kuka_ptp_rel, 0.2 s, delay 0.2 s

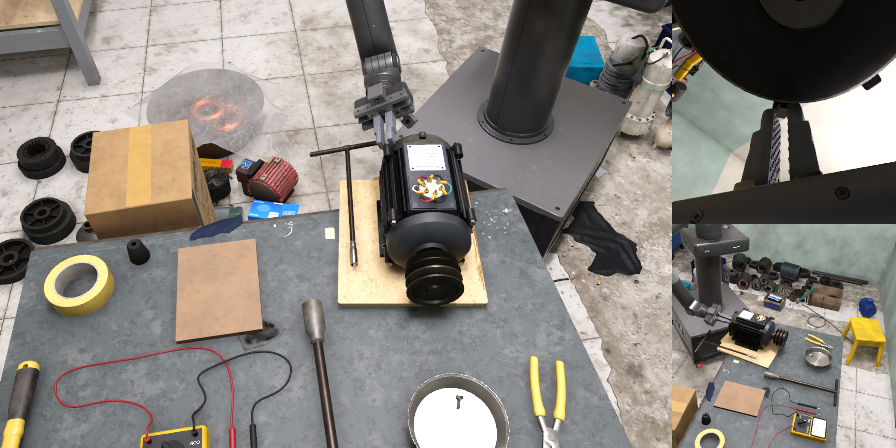R joints 61 94 18 105 -92 -70 10, 510 -93 161, 82 58 0, -51 73 45, 9. Camera 1180 293 871, -50 -38 -78, -59 81 -1

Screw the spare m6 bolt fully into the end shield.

PTP_REL {A1 -0.30, A2 0.07, A3 -0.23, A4 -0.34, A5 0.05, A6 -0.42, A7 12.29}
GRIP(6.1)
